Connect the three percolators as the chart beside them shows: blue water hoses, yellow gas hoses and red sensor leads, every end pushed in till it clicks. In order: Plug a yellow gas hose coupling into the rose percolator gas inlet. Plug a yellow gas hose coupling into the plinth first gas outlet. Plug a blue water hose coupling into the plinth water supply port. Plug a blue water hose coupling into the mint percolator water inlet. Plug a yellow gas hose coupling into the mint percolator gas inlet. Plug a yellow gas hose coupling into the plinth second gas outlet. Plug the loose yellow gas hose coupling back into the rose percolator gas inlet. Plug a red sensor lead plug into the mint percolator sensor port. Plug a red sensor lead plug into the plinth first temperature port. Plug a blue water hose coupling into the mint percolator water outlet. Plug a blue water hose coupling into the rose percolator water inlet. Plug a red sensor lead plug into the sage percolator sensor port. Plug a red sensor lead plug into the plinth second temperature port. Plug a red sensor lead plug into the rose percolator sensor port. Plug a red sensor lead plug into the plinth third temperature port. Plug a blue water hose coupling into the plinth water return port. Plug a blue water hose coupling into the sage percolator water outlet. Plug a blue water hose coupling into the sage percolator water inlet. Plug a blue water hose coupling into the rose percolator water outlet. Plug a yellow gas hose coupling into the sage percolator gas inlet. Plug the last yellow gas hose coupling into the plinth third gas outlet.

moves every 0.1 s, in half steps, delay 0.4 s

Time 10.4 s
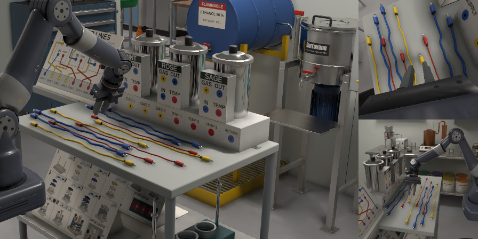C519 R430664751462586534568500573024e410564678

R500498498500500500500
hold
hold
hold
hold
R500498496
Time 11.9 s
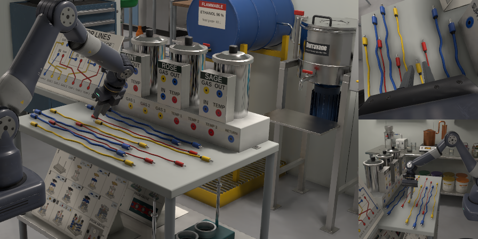C519 R429667754460585534565500576024e411567680

R498514496
R500510498
R500506498
hold
hold
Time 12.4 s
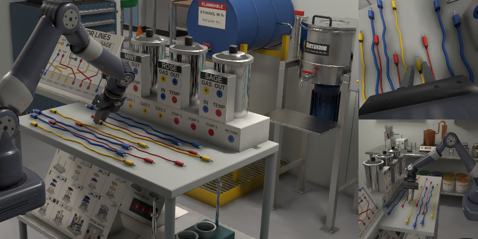C519 R429672752459585534565501576024e413569682

R500500498502500500476
hold
R500500498500500500500
hold
R500498500
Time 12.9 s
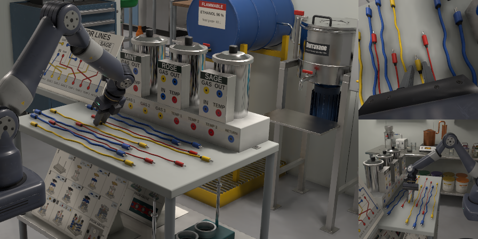C519 R429674752459585535565500576023e414569682

R502492498
R502482496
R508462492500506500500
R515446489500512500500
R521430485500520500500
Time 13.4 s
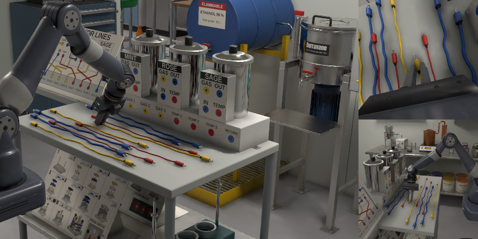C519 R430674752459585534565500576013e413569682

R527424482500528500500
R531418480500534500500
R531416482500534500500
R531412482500536500500
R531414482500536500500
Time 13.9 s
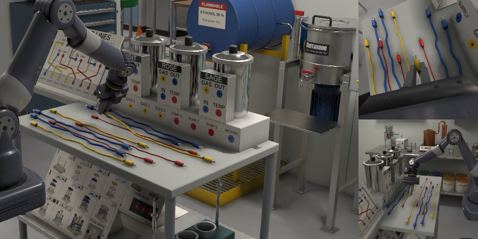C519 R434658749465585540576500565013e409561673

R533418480500536500500
R533422480500536500500
R531438482500536500500
R529458484500534500500
R531478484500534500500
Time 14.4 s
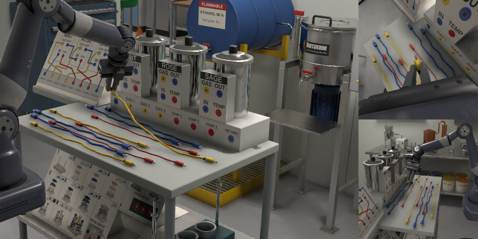C519 R443636744480585550593500536013e401552660

R529492484500536500500
R529500484500536498500
R529504484500536498500
R529504484500536500500
R529504484500536500500
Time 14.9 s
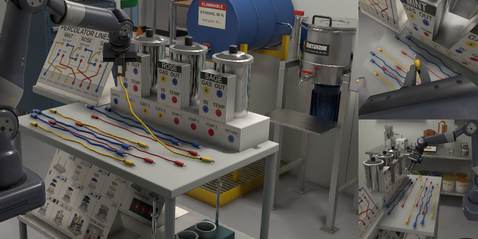C519 R452626740498585553600501503013e396549654

R529504484500536500500
R527504486500536500500
R527504484500534498500
R529504484500534498500
R531504486500536500500
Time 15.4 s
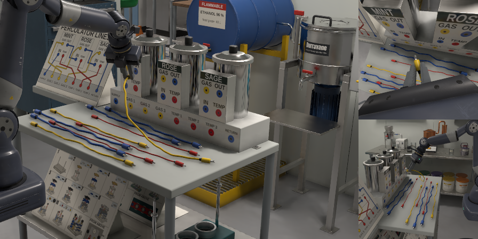C519 R460627736516585551595501469013e394548652

R531506490500534500500
R532508500500528500500
R533508510500520500500
R527508514500512500500
R519508513
